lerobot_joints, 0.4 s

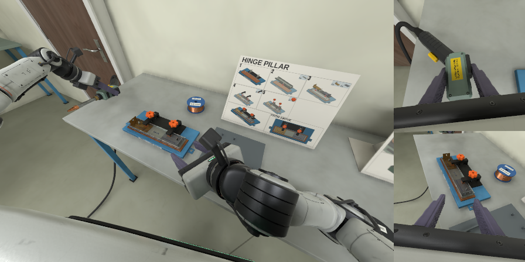R joints 43 13 -66 140 -163 93 43, 357 92 998, 56 58 -59, 72 -69 0, 68. L joints 80 58 -75 41 -80 58 -31, 661 584 957, 59 -9 -80, -13 -99 2, 56. Torso joints 366. Base. Head 12 48. Camera 148 17 1334, 65 13 -74, 20 -98 0
{"right_j1.pos": 42.5, "right_j2.pos": 13.4, "right_j3.pos": -66.4, "right_j4.pos": 140.1, "right_j5.pos": -163.4, "right_j6.pos": 93.0, "right_j7.pos": 43.1, "right_grip.pos": 53, "left_j1.pos": 80.4, "left_j2.pos": 58.0, "left_j3.pos": -75.1, "left_j4.pos": 40.5, "left_j5.pos": -80.0, "left_j6.pos": 58.3, "left_j7.pos": -30.5, "left_grip.pos": 44, "t1.pos": 366.4, "forward.pos": 0.0, "left.pos": 0.0, "turn_left.pos": 0.0, "pan.pos": 11.5, "tilt.pos": 48.0}

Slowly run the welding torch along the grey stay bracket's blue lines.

{"right_j1.pos": 42.4, "right_j2.pos": 13.6, "right_j3.pos": -66.5, "right_j4.pos": 140.3, "right_j5.pos": -163.5, "right_j6.pos": 93.0, "right_j7.pos": 43.1, "right_grip.pos": 53, "left_j1.pos": 79.5, "left_j2.pos": 60.7, "left_j3.pos": -75.0, "left_j4.pos": 45.6, "left_j5.pos": -80.7, "left_j6.pos": 55.3, "left_j7.pos": -29.4, "left_grip.pos": 36, "t1.pos": 366.7, "forward.pos": 0.0, "left.pos": 0.0, "turn_left.pos": 0.0, "pan.pos": 11.4, "tilt.pos": 48.0}
